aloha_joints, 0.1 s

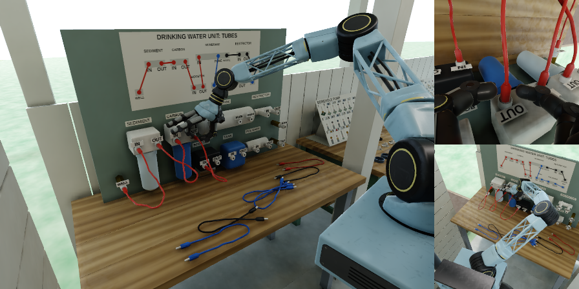R joints 47 58 70 97 -41 42 -51, 820 78 248, 25 44 -86, 12 87 48, 26, tips 0 -26 158, 30 125 157, 0 24 160, -30 125 157. Torso joints 534. Base. Camera 8 627 636, 71 -58 -39, -64 -76 -3
[0.818, 1.005, 1.216, 1.691, -0.714, 0.736, -0.896, 0.17, 0.000, -0.026, 0.158, 0.030, 0.125, 0.157, 0.000, 0.024, 0.160, -0.030, 0.125, 0.157, 0.534, 0.000, 0.000, 0.000]

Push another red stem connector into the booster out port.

[0.869, 0.977, 1.246, 1.743, -0.697, 0.737, -0.906, 0.17, 0.000, -0.026, 0.158, 0.030, 0.125, 0.156, 0.000, 0.023, 0.160, -0.030, 0.125, 0.157, 0.534, 0.000, 0.000, 0.000]
